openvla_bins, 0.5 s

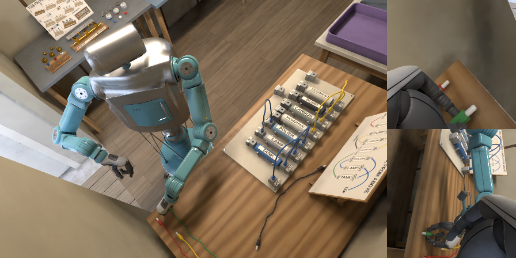R -319 221 1057, 21 85 48, 98 -17 -13, 17, tips 15 24 124, 15 70 125, 6 43 74. L -125 399 1124, 20 46 87, 69 -69 21, 3, tips 15 -33 124, 16 -58 125, 6 -44 72. Base. Camera 1147, -20 -46 -87

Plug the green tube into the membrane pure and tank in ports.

128 128 128 128 128 128 47 128 128 128 128 128 128 128 128 128 128 128 128 128 128 128 0 128 127 127 128 128 128 128 128 123 128 128 128
